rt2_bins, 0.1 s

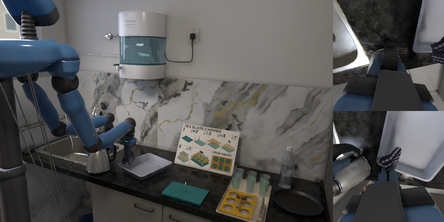R 541 -66 137, 5 20 -98, 44 -88 -16, 10. L 524 93 127, 1 0 -100, -21 -98 0, 39. Base. Camera -464 -1306 810, 72 65 -23, 67 -74 2

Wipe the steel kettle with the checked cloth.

0 124 132 127 135 123 139 240 126 123 128 128 128 115 177 128 128 128
